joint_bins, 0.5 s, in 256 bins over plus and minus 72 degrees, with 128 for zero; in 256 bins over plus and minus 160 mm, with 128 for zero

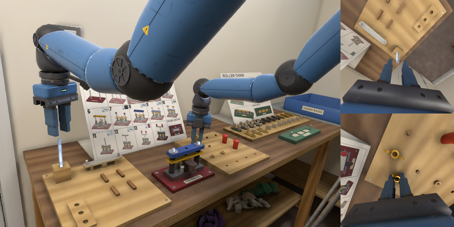R joints -5 28 53 0 -80 -126, 587 -173 829, 0 0 -100, -75 -66 0, 17. L joints 12 33 68 0 -102 18, 616 326 966, 0 0 -100, -50 87 0, 28. Torso joints 782. Base. Camera 2 450 1204, 74 -60 -30, -61 -79 7

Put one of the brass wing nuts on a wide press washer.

118 119 155 127 110 148 0 128 128 128 128 128 128 76 128 128 128 128
